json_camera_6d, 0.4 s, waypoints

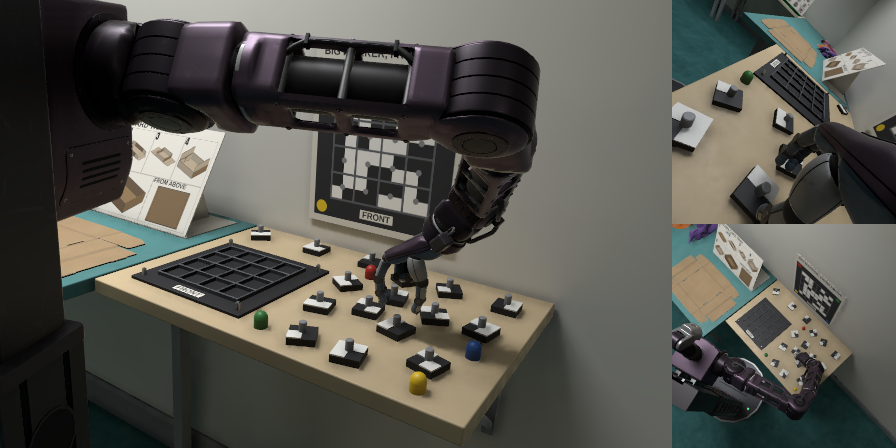R 96 116 863, -6 96 28, -78 -23 59, 42, tips 13 11 105, 20 65 106, 5 67 105, -9 33 56, -18 33 50. Base. Camera 404, 6 -96 -28
{"arm": {"position": [0.096, 0.116, 0.863], "rotation": [-0.625, 0.184, -0.759, -0.778, -0.225, 0.586], "gripper": 0.042, "thumb": [0.013, 0.011, 0.105], "index": [0.020, 0.065, 0.106], "middle": [0.005, 0.067, 0.105], "ring": [-0.009, 0.033, 0.056], "little": [-0.018, 0.033, 0.050]}, "base": [0.000, 0.000, 0.000]}

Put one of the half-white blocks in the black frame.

{"arm": {"position": [0.096, 0.122, 0.864], "rotation": [-0.616, 0.188, -0.765, -0.785, -0.224, 0.577], "gripper": 0.024, "thumb": [0.013, 0.021, 0.105], "index": [0.020, 0.057, 0.105], "middle": [0.005, 0.057, 0.105], "ring": [-0.009, 0.033, 0.056], "little": [-0.018, 0.033, 0.050]}, "base": [0.000, 0.000, 0.000]}
